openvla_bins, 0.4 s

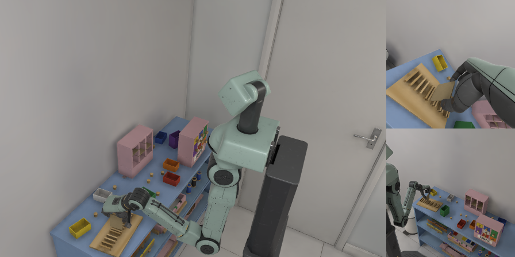R -347 400 1569, -4 61 79, -95 -26 15, 37, tips 19 18 149, 20 94 150, 8 54 76, -14 51 67. Base. Camera 1375, 8 -82 -57

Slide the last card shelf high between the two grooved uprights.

140 94 160 107 136 180 48 128 128 128 128 128 128 128 128 128 128 128 128 128 128 128
